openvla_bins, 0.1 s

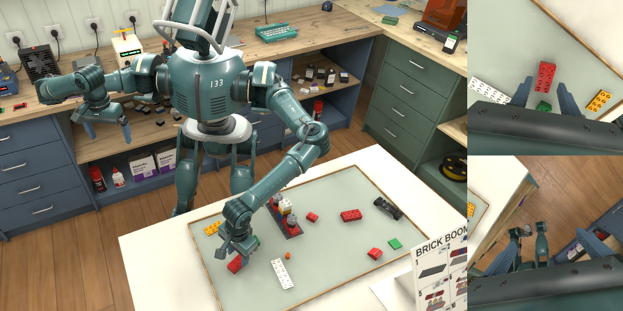R -385 -57 1054, 2 73 68, -98 -11 15, 110. L 12 299 1001, 1 73 68, -71 -48 52, 47. Base. Camera 958, -2 -73 -68

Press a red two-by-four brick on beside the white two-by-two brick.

128 128 128 128 128 128 255 129 133 132 128 128 128 108 128 128 128
